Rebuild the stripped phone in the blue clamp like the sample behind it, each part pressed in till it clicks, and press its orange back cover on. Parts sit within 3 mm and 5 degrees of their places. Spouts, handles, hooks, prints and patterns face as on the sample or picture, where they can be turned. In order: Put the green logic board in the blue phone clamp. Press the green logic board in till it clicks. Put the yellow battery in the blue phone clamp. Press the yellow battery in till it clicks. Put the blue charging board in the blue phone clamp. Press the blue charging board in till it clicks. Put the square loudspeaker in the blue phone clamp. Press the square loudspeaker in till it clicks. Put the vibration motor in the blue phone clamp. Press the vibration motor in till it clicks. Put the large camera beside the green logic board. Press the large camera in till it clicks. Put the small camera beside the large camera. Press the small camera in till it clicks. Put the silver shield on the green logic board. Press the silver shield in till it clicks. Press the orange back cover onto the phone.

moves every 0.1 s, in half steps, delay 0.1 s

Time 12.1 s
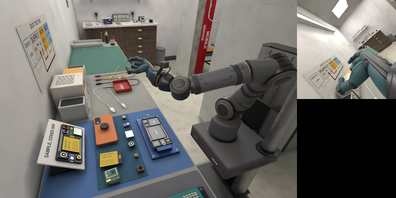C532 R474550391401493486487488598031t513509591i513570592m505537563e600548381

R422490439510406459500e466464614
R431522439519410454500e449472609
R442546432529418454500e435484595
R451558424537426459500e424492575
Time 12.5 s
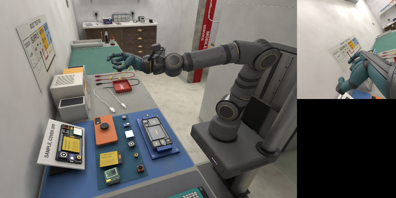C532 R463551380422517440438490578031t513509591i513570592m505537563e593543398

R459566411544432466500
R465578401549436471500
R469592398556438476500e409516510
R478604397560440479500e413522488
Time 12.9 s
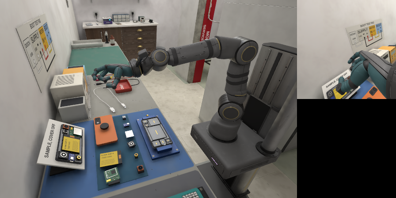C532 R458564364453547425413487547031t513509591i513570592m505537563e580543406

R490616395566442480500e418526467
R502620397570444482500e428528454
R511620405571446487500e438530444
R518614414571448489500e449530435
